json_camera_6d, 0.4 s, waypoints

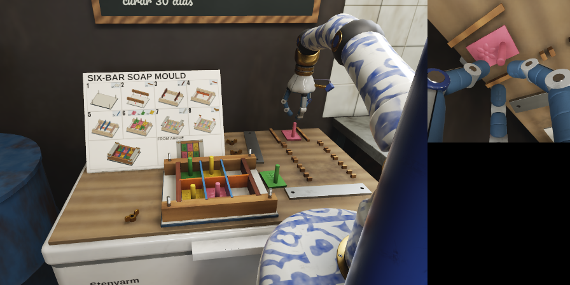R 297 -104 1011, 0 84 54, -83 30 -47, 23, tips 0 -20 147, 16 9 146, -17 10 146. Base. Camera 1336, 1 -89 -46
{"arm": {"position": [0.297, -0.104, 1.011], "rotation": [0.558, 0.446, -0.700, -0.830, 0.297, -0.473], "gripper": 0.023, "thumb": [0.000, -0.020, 0.147], "index": [0.016, 0.009, 0.146], "middle": [-0.017, 0.010, 0.146]}, "base": [0.000, 0.000, 0.000]}

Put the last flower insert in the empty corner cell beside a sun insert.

{"arm": {"position": [0.297, -0.082, 1.024], "rotation": [0.558, 0.447, -0.699, -0.830, 0.297, -0.472], "gripper": 0.023, "thumb": [0.000, -0.018, 0.147], "index": [0.016, 0.009, 0.147], "middle": [-0.016, 0.009, 0.147]}, "base": [0.000, 0.000, 0.000]}
